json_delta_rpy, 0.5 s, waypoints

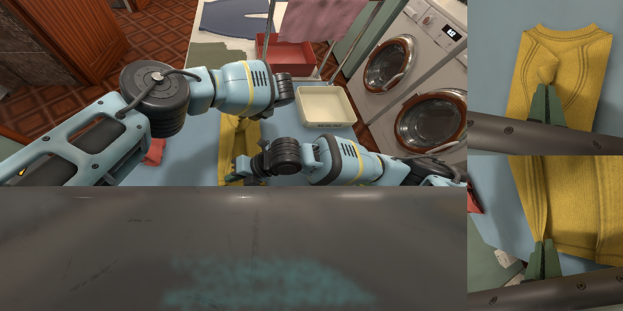R 328 13 829, -1 65 -76, 0 -76 -65, 3. L 582 -36 847, 35 43 -84, -1 -89 -46, 3. Base. Head 0 63. Camera 165 0 1317, 45 0 -89, 0 -100 0

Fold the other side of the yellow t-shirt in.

{"right": {"position": {"x": 0.0, "y": 0.0, "z": -4.0}, "rotation": {"roll": -2.2, "pitch": 0.5, "yaw": 0.0}, "grip": 0.16}, "left": {"position": {"x": 0.0, "y": 2.0, "z": -8.0}, "rotation": {"roll": -8.0, "pitch": -1.2, "yaw": -0.7}, "grip": 0.16}, "base": {"forward": 0.0, "left": 0.2, "turn_left": 0.0}}
